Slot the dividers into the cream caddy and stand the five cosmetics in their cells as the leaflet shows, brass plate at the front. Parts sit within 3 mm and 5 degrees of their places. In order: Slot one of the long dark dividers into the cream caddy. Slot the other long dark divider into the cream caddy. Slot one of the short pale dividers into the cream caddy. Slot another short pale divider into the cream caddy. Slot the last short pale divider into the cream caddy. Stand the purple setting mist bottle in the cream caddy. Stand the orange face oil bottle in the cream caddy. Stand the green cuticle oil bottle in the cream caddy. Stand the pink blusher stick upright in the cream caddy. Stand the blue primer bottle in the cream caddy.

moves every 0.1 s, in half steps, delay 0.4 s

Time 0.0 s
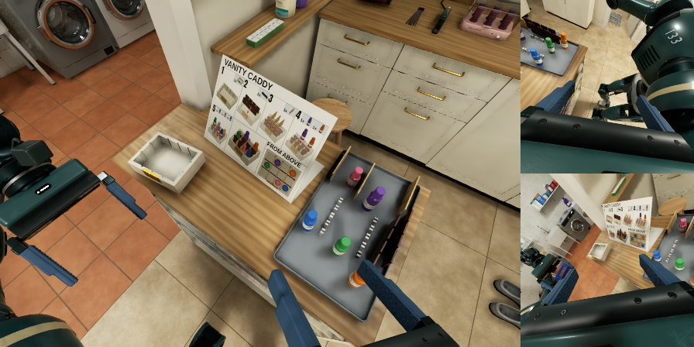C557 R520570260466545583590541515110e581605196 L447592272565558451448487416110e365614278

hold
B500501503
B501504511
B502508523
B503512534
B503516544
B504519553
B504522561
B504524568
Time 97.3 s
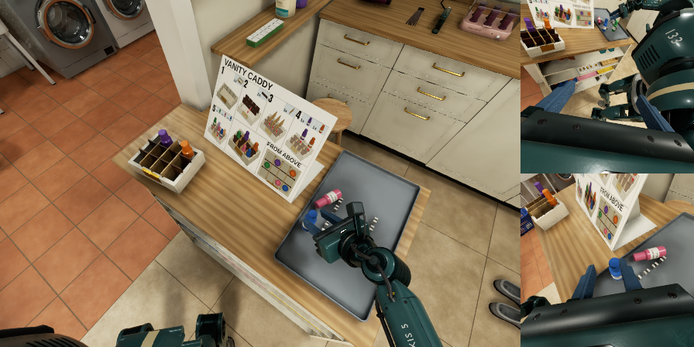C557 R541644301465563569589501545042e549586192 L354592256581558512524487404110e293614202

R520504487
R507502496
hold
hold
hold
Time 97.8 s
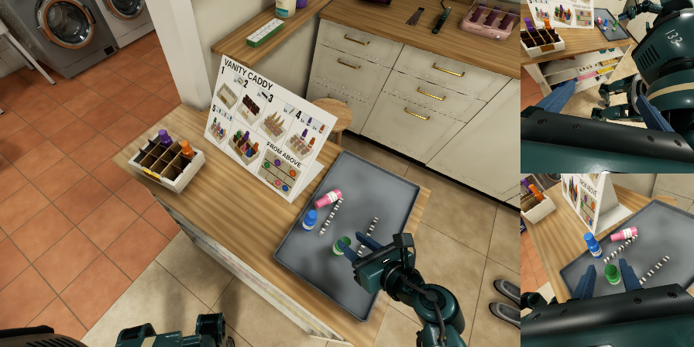C557 R557646290469563571592500540042e545588185 L354592256581558512524487404110e293614202

Re499512496
Re495528495
Re494536492
hold
hold
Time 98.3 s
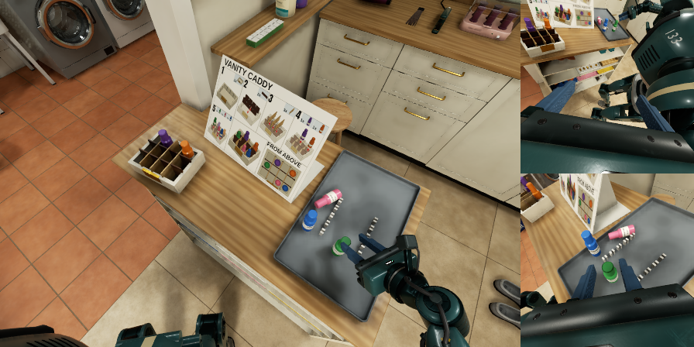C557 R557646290469563571592500540042e545589185 L354592256580558512524487404110e293614202

R500498500
hold
hold
R499502502
R494514507502500501500
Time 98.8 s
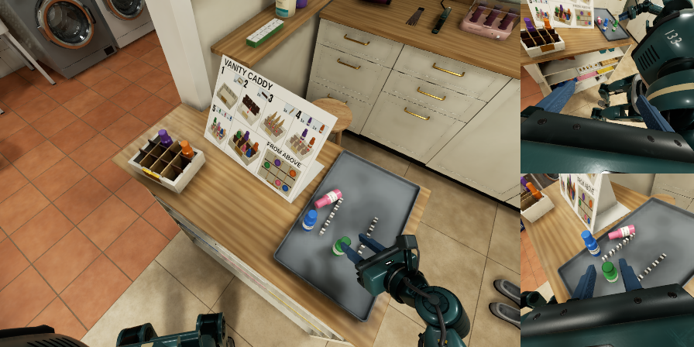C557 R558646290469563571592500540042e544594184 L354592256580558512524487404110e292614202

R490526514
R491532516
R494532515
R495528511500502500500
R495522509
R496514505
R499506502
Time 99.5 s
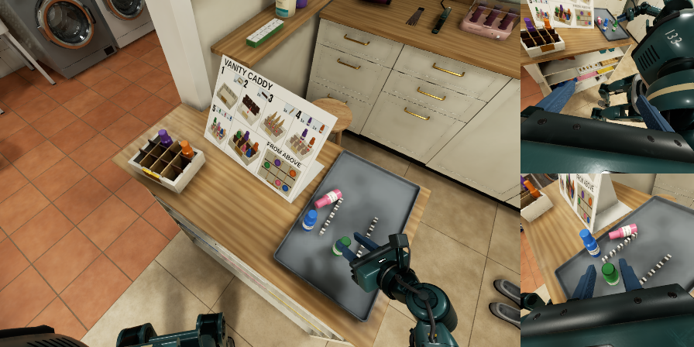C557 R556651293469563572592500540042e546596187 L354592256580558512524487404110e292614202

hold
R500500500
hold
hold
R500500500500500500460
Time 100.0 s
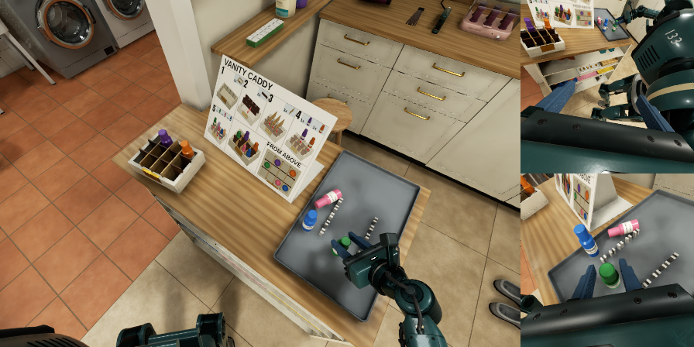C557 R555656294470563572592500539042e547597188 L354592256581558512524487404110e292614202

R500500500500500500460
R500500500500500500462
hold
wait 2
R500486500
R500462500e497492495
